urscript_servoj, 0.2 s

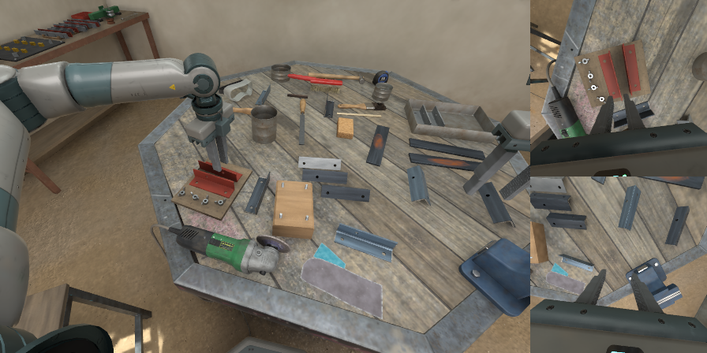R joints 97 64 -82 114 -82 101 51, 522 -375 230, 0 0 -100, 0 -100 0, 58. L joints 92 46 -93 108 -91 87 135, 587 240 128, 3 -1 -100, 96 -29 3, 24. Torso joints 613. Base. Head 11 47. Camera 133 15 599, 67 13 -73, 20 -98 0
servoj([1.6886, 1.1183, -1.4364, 1.9901, -1.4287, 1.7636, 0.8885]) # right
rq_move(139) # right
servoj([1.6058, 0.8020, -1.6233, 1.8922, -1.5808, 1.5180, 2.3634]) # left
rq_move(207) # left
set_torso([0.613])
set_base([0.000, 0.000, 0.0000])
set_head([0.1989, 0.8210])

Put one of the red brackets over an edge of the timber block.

servoj([1.6779, 1.1169, -1.4200, 1.9889, -1.4304, 1.7724, 0.8890]) # right
servoj([1.5827, 0.8449, -1.6592, 1.8225, -1.5845, 1.4903, 2.3557]) # left
set_torso([0.612])
set_base([0.000, 0.000, -0.0002])
set_head([0.1971, 0.8212])
